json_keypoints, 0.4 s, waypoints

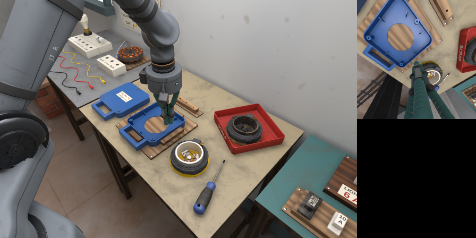R 561 -15 98, -1 0 -100, 93 -37 -1, 2. Base. Camera 106 -282 594, 65 33 -68, 42 -91 -4
{"arm": {"points": [561.8, -15.2, 218.2, 550.4, -10.7, 98.3, 571.0, -19.0, 98.1]}, "base": [0.0, 0.0, 0.000]}

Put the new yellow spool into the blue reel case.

{"arm": {"points": [545.0, -42.4, 218.3, 517.3, -31.3, 98.6, 570.7, -52.7, 98.0]}}
